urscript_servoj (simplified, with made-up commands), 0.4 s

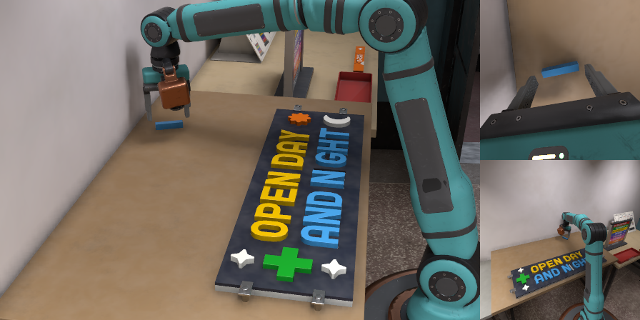R joints 19 15 89 0 76 -127, 758 -245 40, 0 0 -100, -95 -31 0, 84. Base. Camera 419 1253 718, 9 -88 -47, -99 -10 0
servoj([0.3379, 0.2541, 1.5565, 0.0016, 1.3305, -2.2248])
rq_move(60)
set_base([0.000, 0.000, 0.0000])

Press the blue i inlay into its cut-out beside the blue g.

servoj([0.3381, 0.2596, 1.5840, 0.0017, 1.2977, -2.2251])
